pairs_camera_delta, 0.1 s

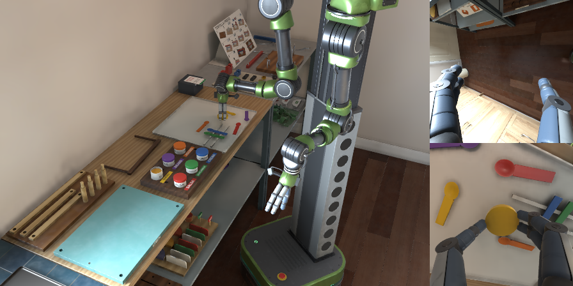R 41 -152 2441, 0 84 55, -2 55 -84, 49, tips 0 -33 145, 12 34 147, -12 33 146. L 229 236 1681, -35 93 11, 43 6 90, 126, tips 0 75 145, 12 -74 147, -12 -74 147. Base. Camera 1305, 0 -83 -56

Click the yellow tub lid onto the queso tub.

R: position x=-40 y=+29 z=-60 rotation rx=-1.0 ry=-11.2 rz=-5.8 grip=-15 thumb thumb_x=+0 thumb_y=+23 thumb_z=-7 index index_x=+0 index_y=-20 index_z=-5 middle middle_x=+0 middle_y=-20 middle_z=-5 | L: position x=+0 y=+0 z=+0 | base forward=+0 left=+0 turn_left=+0.0
